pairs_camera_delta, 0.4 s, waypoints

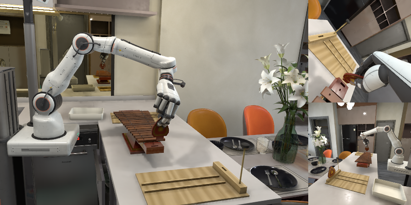R 33 90 1154, -38 92 5, 36 19 -91, 1, tips 21 53 176, 33 75 178, 9 76 177, -14 60 79, -31 60 72. Base. Camera 589, 5 -97 -24

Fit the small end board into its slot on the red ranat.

position x=-22 y=+15 z=+7 rotation rx=-1.1 ry=+3.7 rz=+2.6 grip=-1 thumb thumb_x=+3 thumb_y=+28 thumb_z=-11 index index_x=-3 index_y=-14 index_z=-6 middle middle_x=-1 middle_y=-11 middle_z=-5 ring ring_x=+0 ring_y=+0 ring_z=+0 little little_x=+1 little_y=+0 little_z=+0 | base forward=+0 left=+0 turn_left=+0.0
